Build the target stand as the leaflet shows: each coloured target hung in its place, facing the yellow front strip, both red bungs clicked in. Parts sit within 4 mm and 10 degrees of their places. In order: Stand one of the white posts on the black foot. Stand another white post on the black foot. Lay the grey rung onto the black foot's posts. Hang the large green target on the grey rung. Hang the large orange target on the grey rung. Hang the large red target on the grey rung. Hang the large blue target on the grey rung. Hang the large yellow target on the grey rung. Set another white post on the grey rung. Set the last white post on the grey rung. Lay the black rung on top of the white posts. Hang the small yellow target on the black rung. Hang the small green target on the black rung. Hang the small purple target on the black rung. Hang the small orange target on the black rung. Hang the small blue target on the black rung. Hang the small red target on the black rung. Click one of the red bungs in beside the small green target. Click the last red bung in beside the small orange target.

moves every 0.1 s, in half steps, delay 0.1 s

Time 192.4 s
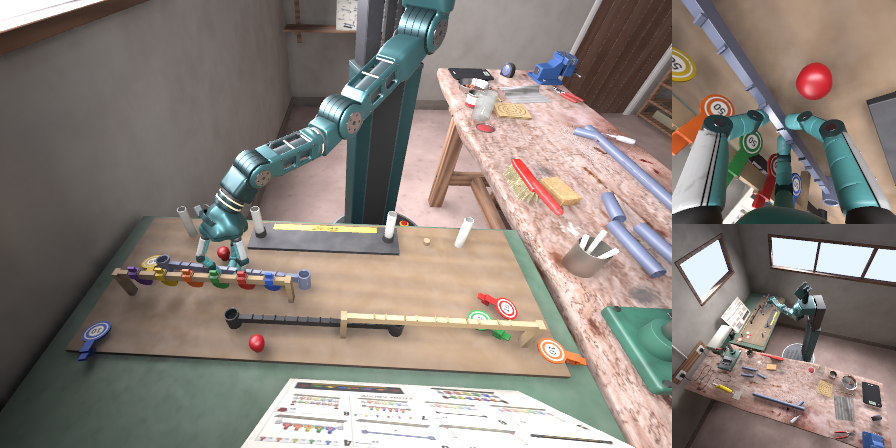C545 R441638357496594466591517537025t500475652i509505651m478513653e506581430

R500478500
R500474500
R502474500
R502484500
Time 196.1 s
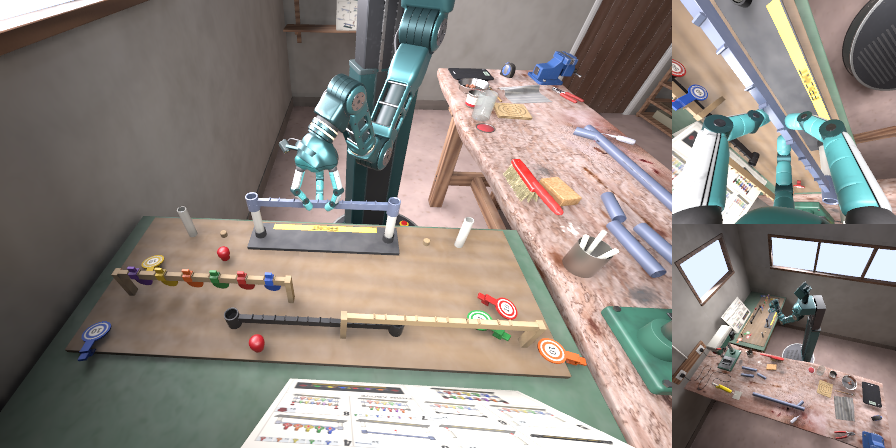C545 R493613387501598480588509546024t500475652i509505651m478513653e529611440

R500514500
R502516500
R500518500
R500516500
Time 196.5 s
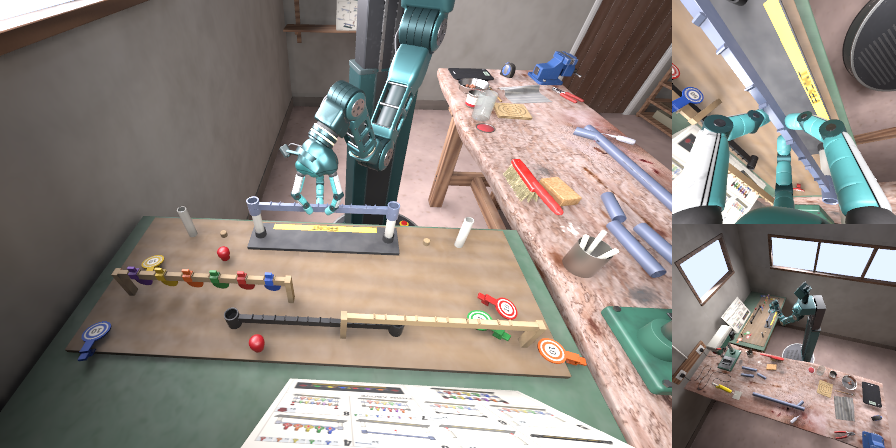C545 R493617387501598480588508546024t500475652i509505651m478513653e531613441

R500512502
R500506502
hold
hold
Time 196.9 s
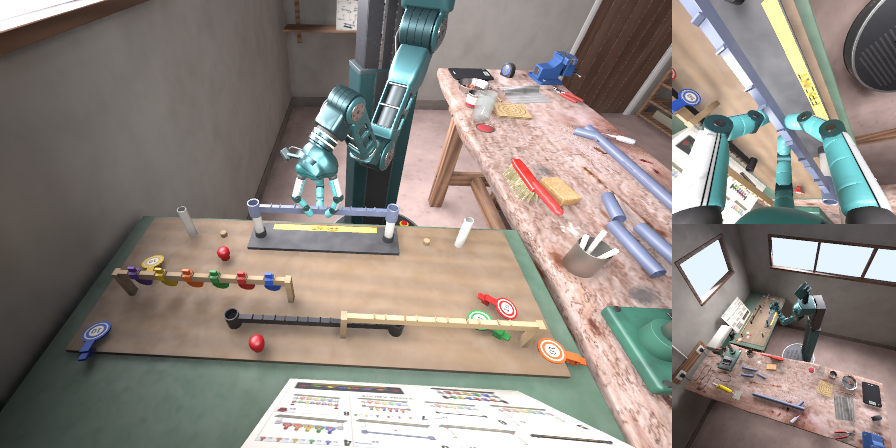C545 R493618387501598479588509546024t500475652i509505651m478513653e531614443

Rt500492500i506504500m496503500
Rt500488500m493504500
R502504500t500488499i506504499m492505500
Rt500496500i506504499
Rt500503500i507504500m500500499
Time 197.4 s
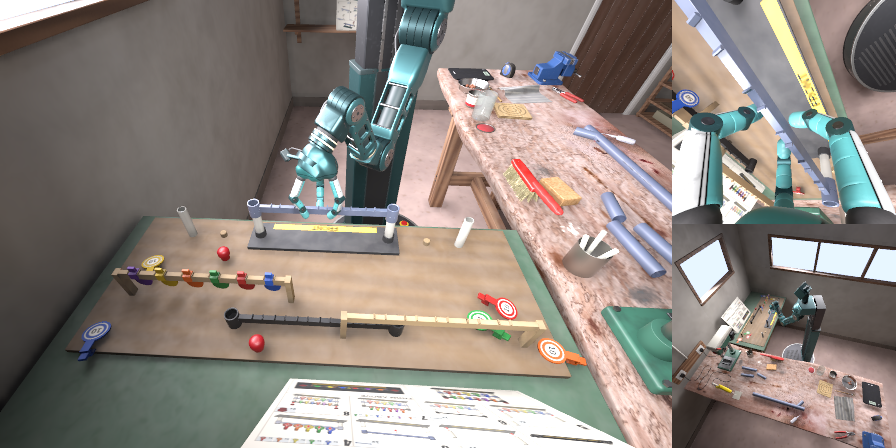C545 R493619387501598480588508546041t500464652i514508650m471517653e532614443

R500500500t500505501i510506502m502499500
Ri510506503m503498500
hold
Rt500501500
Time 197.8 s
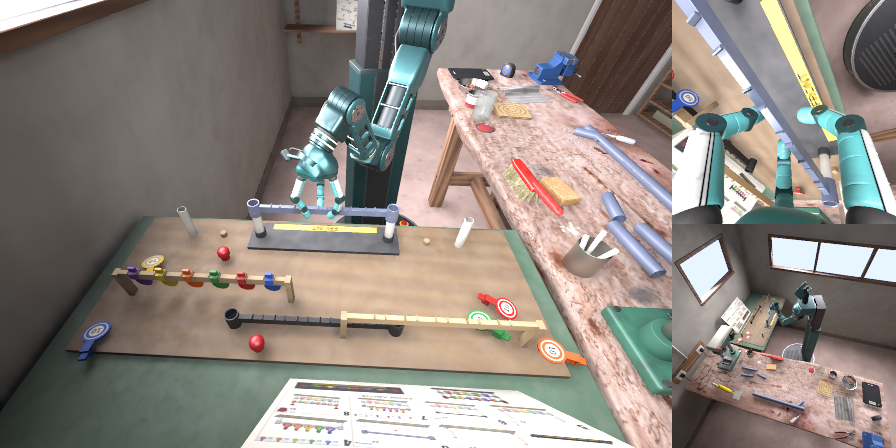C545 R493619387501598480588509546045t500468653i525514652m472516653e532614443

hold
hold
R500482500t500505500i496497500m505497500
R500464498
R503446495496500501500t500505500i495497500
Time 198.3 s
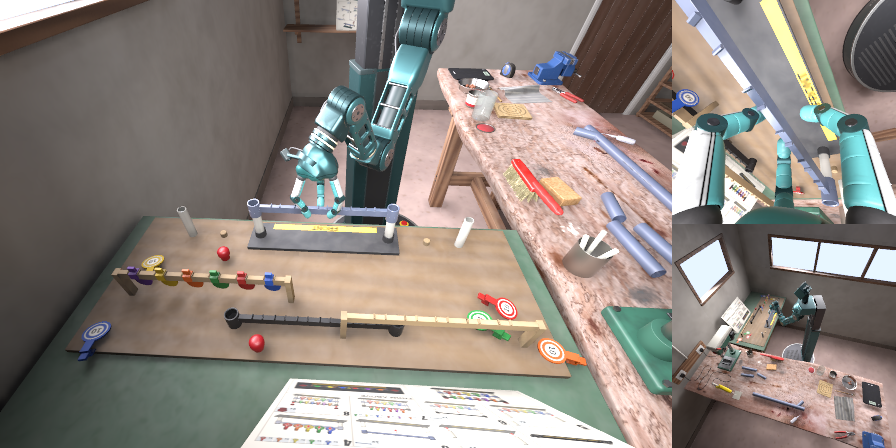C545 R493618387501598480588508546044t500470652i526515653m474515653e531613442

R511434488489500502500t500502499i498499499m502499499
R531426472475500500500t500507498i491495497m509495497
R552426454464502498500t500501499i498499499m502499499
R575442441459502491500t500506498i492495497m508495497
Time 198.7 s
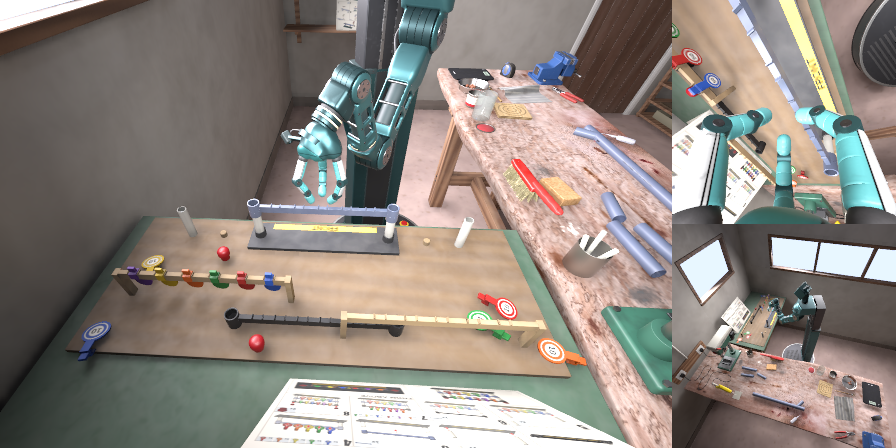C545 R496604384500595470588514545032t500476652i521512652m480512652e529608437

R591462433463502481500t500499502i502501502m497502502
R602484431473502473500t500502500i497498499m503498499
R605500434480502469500t500497502i504502502m496502502
R609514437487502468500i503502501
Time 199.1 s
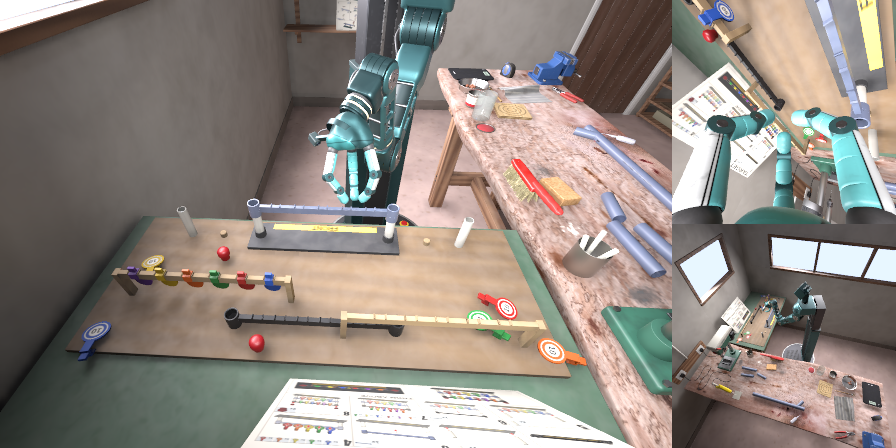C545 R515595369510584446591514539025t500478652i517510651m483510651e536608433

R610520441493502470500
R611526446497502469500
R611532447499502469500
R611536447500502471500
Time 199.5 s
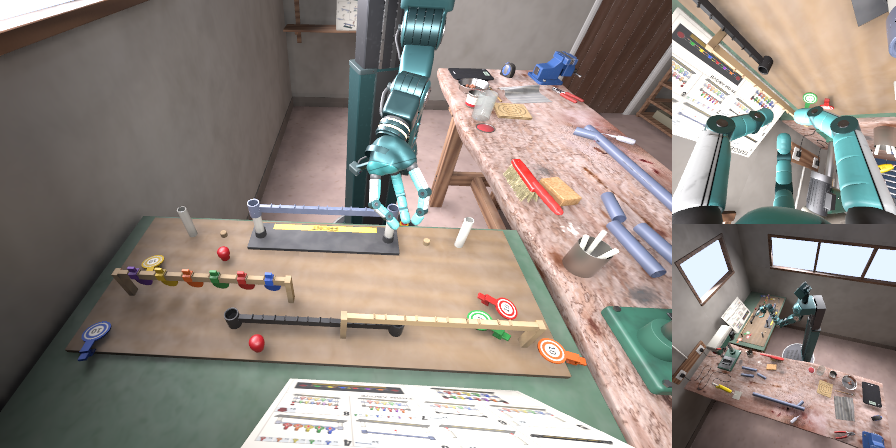C545 R540598356528576441593494537030t500476653i520511652m480511652e548610430

R610538449502502472500
R610540451503500470500
R610540451501500469500
R609542453501502469500
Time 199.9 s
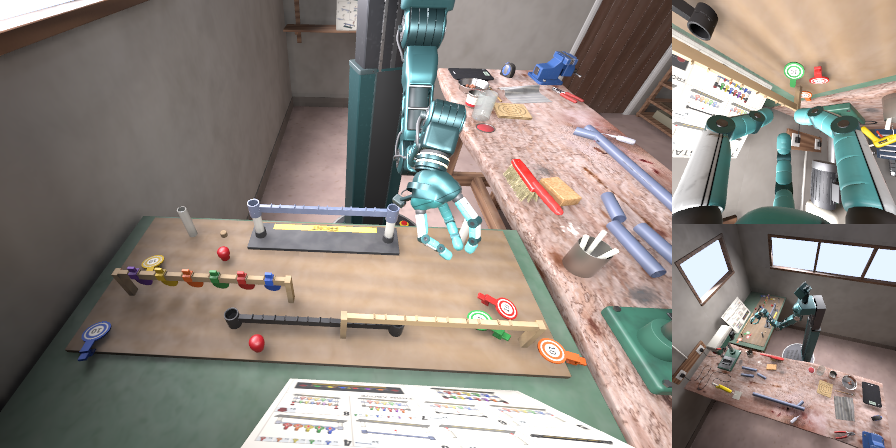C545 R564607345543569442590474536030t500476653i520512652m480511652e557610430

R607544455502502472500
R595540460502500474500
R581532467501500478500
R559524475500502482500
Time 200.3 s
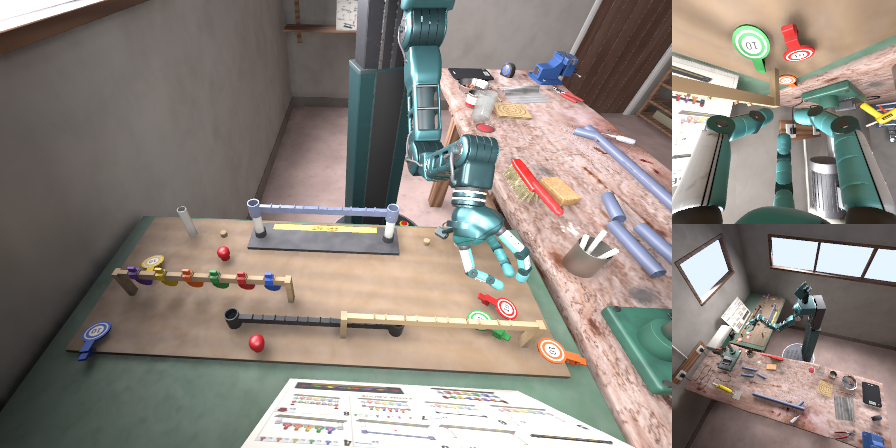C545 R588616335557559443582455534030t500476653i520512652m480511652e565610429

R541516483501502488500
R525510489502500492500
R516506493
R509502496498500498500
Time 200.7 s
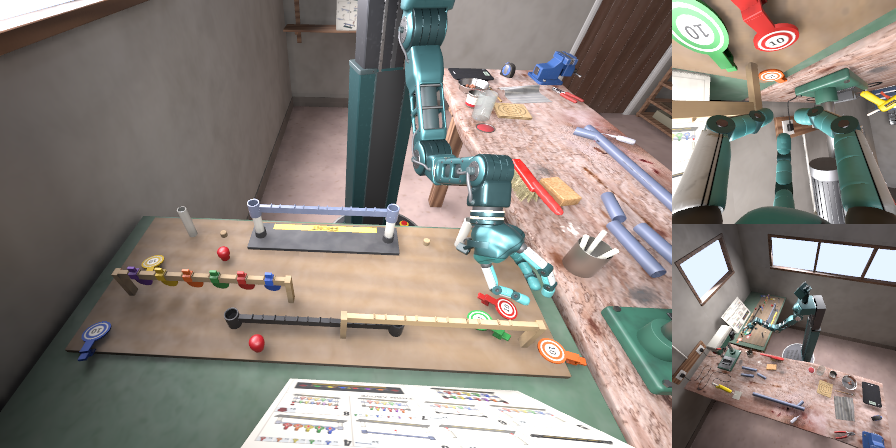C545 R598620331562554443577446533030t500476653i520512652m480511652e568609428

R505500497
hold
hold
hold
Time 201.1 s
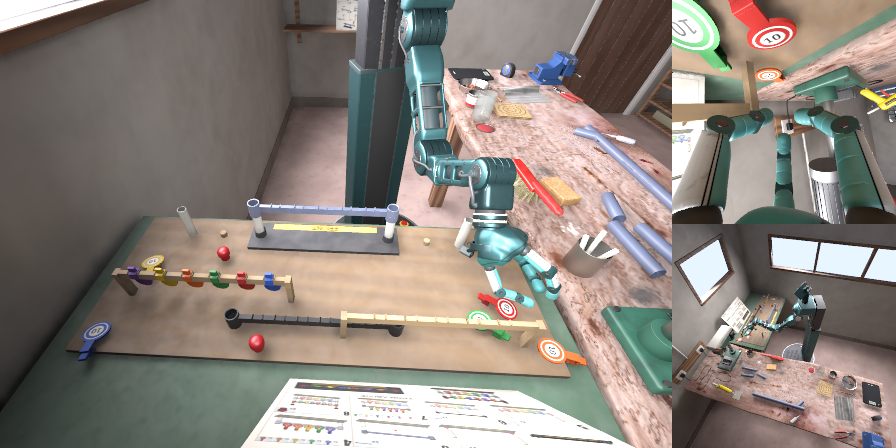C545 R599620330563553442577445534030t500476653i520512652m480511652e569609428

Rt500491500
Rt500485503
Rt500485502
Rt500485502
Rt500485501
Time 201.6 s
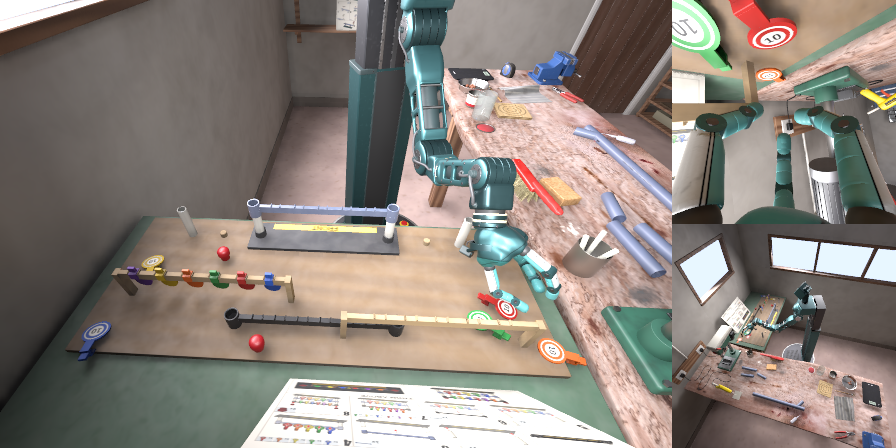C545 R599620330563553442577446534040t500461655i520512652m480511652e569609428

Rt500485500
Rt500485499
Rt500485499
hold
